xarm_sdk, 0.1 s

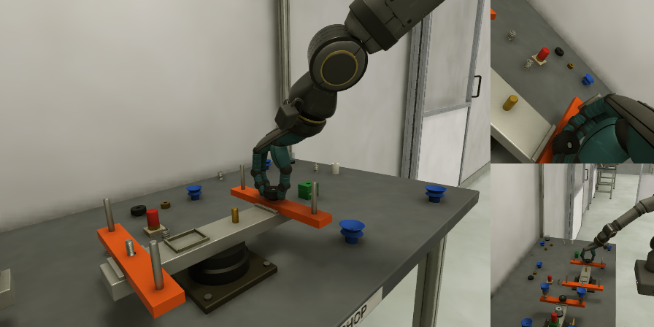R 469 119 95, -1 1 -100, 100 -4 -1, 23, tips 12 22 104, 18 57 105, 3 59 105. Base. Camera 159 423 247, 76 -61 -23, -64 -77 -6
arm.set_servo_cartesian([468.8, 119.3, 94.9, -179.2, -0.8, 87.7])
arm.set_gripper_position(247)
arm.move_thumb(11.5, 22.1, 104.2)
arm.move_index(18.4, 57.5, 105.3)
arm.move_middle(2.8, 58.7, 105.2)
base.move(0.0, 0.0, 0.0)

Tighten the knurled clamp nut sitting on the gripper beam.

arm.set_servo_cartesian([470.6, 118.6, 94.6, -179.9, 0.0, 57.7])
arm.set_gripper_position(94)
arm.move_thumb(14.3, 36.6, 100.3)
arm.move_index(17.6, 47.4, 102.7)
arm.move_middle(3.2, 52.1, 103.1)
base.move(0.0, 0.1, 0.0)
